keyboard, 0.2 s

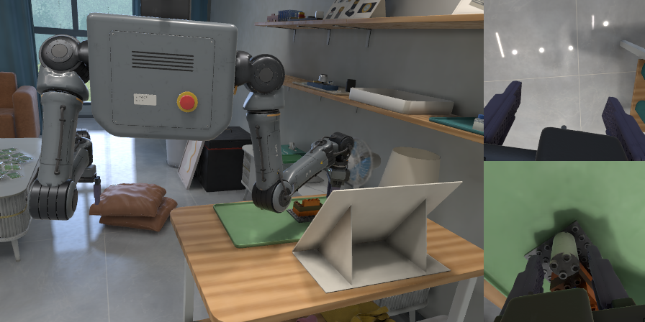R 367 520 1223, 0 100 0, -9 0 -100, 52. L -506 555 1146, 0 100 0, 99 0 10, 94. Base. Camera 591, 2 31 95, 100 -8 0

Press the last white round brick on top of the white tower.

R> z2
